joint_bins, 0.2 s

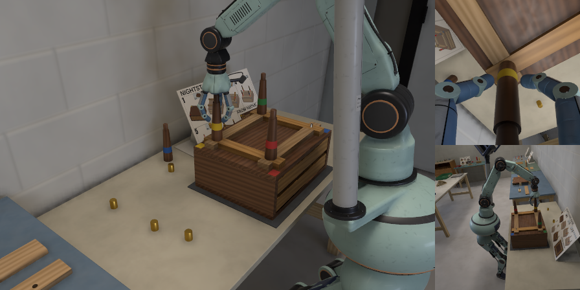R joints -23 19 102 -4 50 -110, 430 186 264, 0 0 -100, -71 70 0, 42, tips 0 -29 147, 25 14 146, -25 14 147. Torso joints 255. Base. Camera -499 819 752, 73 -50 -47, -57 -82 -1

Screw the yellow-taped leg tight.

128 128 128 128 128 128 72 128 130 128 127 127 128 130 127 128 128 128 128 128
